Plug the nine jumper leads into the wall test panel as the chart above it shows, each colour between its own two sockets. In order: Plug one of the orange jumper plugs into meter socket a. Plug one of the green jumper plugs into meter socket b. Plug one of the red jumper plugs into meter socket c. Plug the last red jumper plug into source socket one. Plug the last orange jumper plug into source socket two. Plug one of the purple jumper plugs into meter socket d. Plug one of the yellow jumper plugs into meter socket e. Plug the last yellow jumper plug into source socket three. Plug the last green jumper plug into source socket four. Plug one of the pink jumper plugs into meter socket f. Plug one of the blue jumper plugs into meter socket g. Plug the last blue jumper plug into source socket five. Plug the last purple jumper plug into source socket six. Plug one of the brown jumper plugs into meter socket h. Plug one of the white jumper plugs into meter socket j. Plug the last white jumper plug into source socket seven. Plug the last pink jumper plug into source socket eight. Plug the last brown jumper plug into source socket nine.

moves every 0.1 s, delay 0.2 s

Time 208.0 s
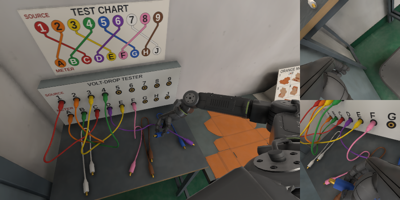C547 R509639330458547422444554563014t512527604i520553605m506554605r491536547l482535542e595580305 L440695220509594466537466414080t513510603i518411604m503410605r489410602l476412586e467606156 E474547

R506495509479534497500
R508498509479534498500
R508499509479533499500
R506501511478533500500
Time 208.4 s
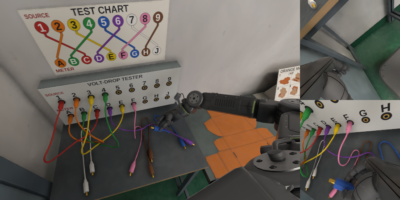C547 R509637334433533433470570564014t512527604i520553605m506554605r491536547l482535542e599577303 L440695220509594466537466414080t513510603i518411604m503410605r489410602l476412586e467606156 E474547

R504503513478533501500
R500506516477532502500e501497500
R497508518477532503500
R493510521477532504500t505517494i499491497m499490495r500500499
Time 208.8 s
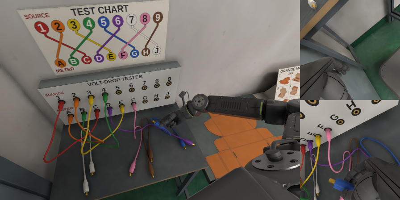C547 R510637338413520455491584553014t512527604i520553605m506554605r491536547l482535542e601575301 L440695220509594467537466414080t513510603i518411604m503410605r489410602l476412586e467606156 E474547

R489512523477532504500t505519493i499490497m499489495
R486514525476531505500t505522491i498489496m499488494
R484515527476530507500t504524490i498487495m499488494
R483515528476530508500
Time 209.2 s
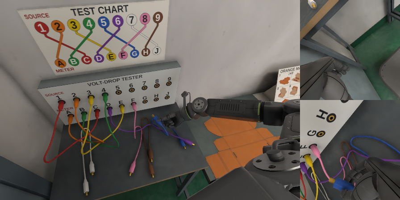C547 R508640346402508483502595531014t514527604i520553605m506553605r491536547l482535542e599578303 L440696220509594467537466414080t513510603i518411604m503410605r489410602l476412586e467606156 E474547

R482515528476529509500t503524490
R483515529478527508500
R483515530481522508500
R484515532487515505500
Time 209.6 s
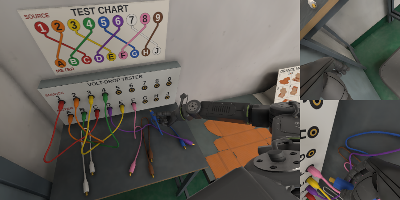C547 R503644356401498513499600505014t514527604i520553605m505553604r491536547l482535542e593584305 L440696220509594467537466414080t513510603i518411604m503410605r489410602l476412586e467606156 E474547

R485514530
R489510522497504501500
R493505512
hold
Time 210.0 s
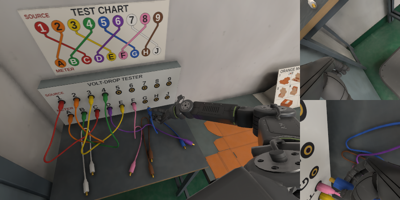C547 R498649366404496529493599492014t514527604i520553605m505553604r491536547l482535542e585590308 L440696220509594467537466414080t513510603i518411604m503410605r489410602l476412586e467606156 E474547

Rt501517494i499491497m500492497
hold
hold
hold
